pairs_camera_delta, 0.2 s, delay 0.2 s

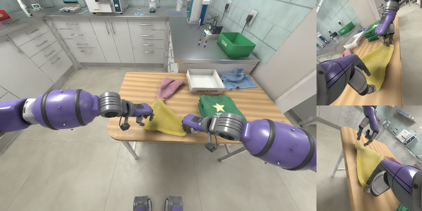R 144 127 530, 2 58 82, -70 -58 43, 0, tips 15 38 123, 16 56 125, 7 45 63, -10 43 55. L -58 81 531, 5 64 77, -79 49 -36, 18, tips 15 -24 124, 15 -70 126, 6 -43 74, -10 -40 66. Base. Head 0 52. Camera 1311, 0 -62 -78

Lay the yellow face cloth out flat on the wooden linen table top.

R: position x=+1 y=+2 z=+2 rotation rx=-0.2 ry=+0.1 rz=-0.1 thumb thumb_x=+1 thumb_y=+14 thumb_z=-5 index index_x=+2 index_y=-14 index_z=-5 middle middle_x=+0 middle_y=+0 middle_z=+0 ring ring_x=+0 ring_y=+0 ring_z=+0 | L: position x=+3 y=+3 z=+4 rotation rx=-0.3 ry=-0.1 rz=+0.4 grip=+3 thumb thumb_x=+0 thumb_y=+2 thumb_z=+0 index index_x=+0 index_y=-2 index_z=+0 middle middle_x=+0 middle_y=+0 middle_z=+0 ring ring_x=+0 ring_y=+0 ring_z=-1 | base forward=+0 left=+0 turn_left=+0.0
